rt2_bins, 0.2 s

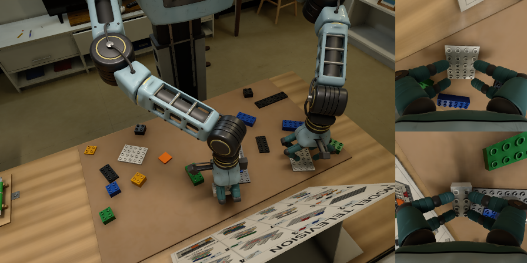R 570 -119 38, 0 0 -100, -96 26 0, 20, tips 19 -18 109, 19 18 109, -19 18 110, -19 -18 110. L 570 140 35, -1 0 -100, -37 -93 0, 35, tips 19 26 110, 19 -26 110, -19 -26 110, -19 26 110. Base. Camera 879 -294 682, -62 22 -75, 39 92 -5

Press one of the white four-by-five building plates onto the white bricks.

0 117 145 129 128 129 124 244 128 128 128 128 128 128 128 128 128 128 128 128 128 128 128 128 128 128 174 128 128 128 128 128 128 128 128 128 128 128 128 128 128 128
